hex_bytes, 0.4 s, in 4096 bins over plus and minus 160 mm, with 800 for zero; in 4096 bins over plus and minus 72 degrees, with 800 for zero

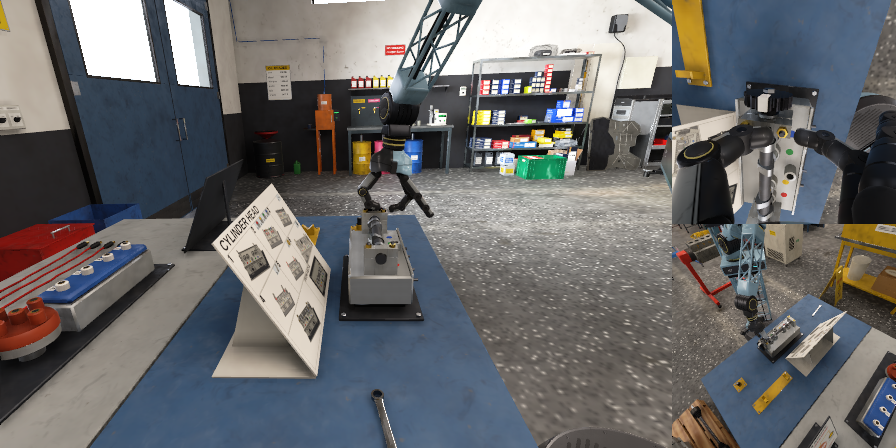R 129 295 952, -12 99 5, 99 12 -1, 24, tips 0 -25 158, 30 122 160, 0 22 160, -30 123 158. Base. Camera 465, -1 33 94, 100 3 0

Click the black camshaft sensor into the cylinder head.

7FF7F97D9800800800D738008008008008167F38008008008008097F1800800800
